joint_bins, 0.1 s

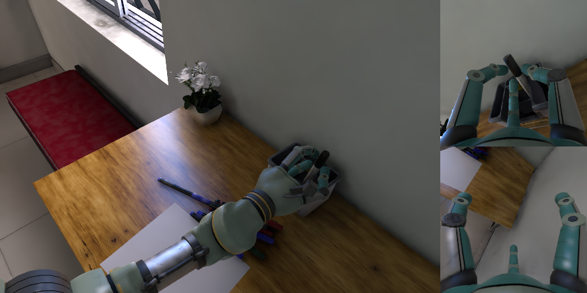R joints 30 -3 -24 123 66 -120 125, 512 47 207, 55 59 -59, 74 -67 2, 142, tips 0 -82 147, 71 41 147, -71 41 147. L joints 42 0 49 55 -146 -8 -159, 696 561 104, 72 70 -3, 69 -71 -14, 25, tips 0 24 146, 16 -10 146, -16 -9 145. Torso joints 347. Camera 513 149 569, -1 69 -72, 100 5 3

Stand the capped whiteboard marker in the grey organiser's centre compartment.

128 128 128 128 128 128 128 255 128 128 128 128 128 128 128 128 128 127 122 133 137 125 134 123 56 128 128 128 128 128 128 128 128 128 128
